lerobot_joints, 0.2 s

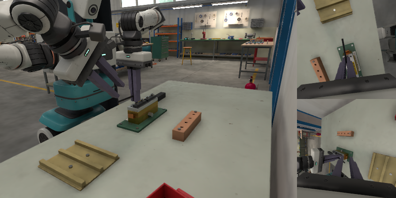R joints 109 65 -94 86 -42 86 25, 469 -243 994, -1 70 -71, -1 -71 -70, 23. L joints 117 -4 -102 77 -61 84 -21, 412 -84 911, 0 1 -100, -99 13 1, 5. Torso joints 237. Base. Camera 819 -623 1137, -52 79 -33, 84 54 -3
{"right_j1.pos": 108.5, "right_j2.pos": 64.6, "right_j3.pos": -94.2, "right_j4.pos": 85.6, "right_j5.pos": -41.6, "right_j6.pos": 85.5, "right_j7.pos": 24.9, "right_grip.pos": 18, "left_j1.pos": 116.5, "left_j2.pos": -3.9, "left_j3.pos": -102.2, "left_j4.pos": 77.4, "left_j5.pos": -60.8, "left_j6.pos": 83.9, "left_j7.pos": -20.6, "left_grip.pos": 4, "t1.pos": 236.7, "forward.pos": 0.0, "left.pos": 0.0, "turn_left.pos": 0.0}

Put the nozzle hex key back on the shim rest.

{"right_j1.pos": 108.5, "right_j2.pos": 64.6, "right_j3.pos": -94.2, "right_j4.pos": 85.6, "right_j5.pos": -41.6, "right_j6.pos": 85.5, "right_j7.pos": 24.9, "right_grip.pos": 18, "left_j1.pos": 117.0, "left_j2.pos": -3.9, "left_j3.pos": -102.6, "left_j4.pos": 77.3, "left_j5.pos": -60.3, "left_j6.pos": 83.7, "left_j7.pos": -16.8, "left_grip.pos": 0, "t1.pos": 236.7, "forward.pos": 0.1, "left.pos": 0.1, "turn_left.pos": 0.0}
